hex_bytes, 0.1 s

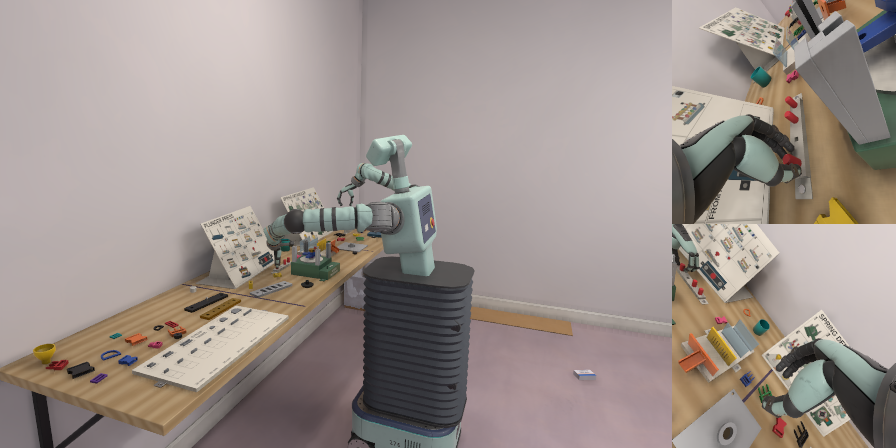R 55 436 2379, 0 100 0, -97 0 23, 35, tips 12 15 104, 20 63 105, 5 63 105. L -264 655 2018, 0 100 0, 12 0 -99, 16, tips 12 -25 105, 20 -55 105, 6 -54 105. Base. Camera 687, 0 22 97, 100 -1 0

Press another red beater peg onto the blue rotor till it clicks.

8008008008008008008FD800800800800800800800800800800800800800800800E688007E7800800820800800816800800800800
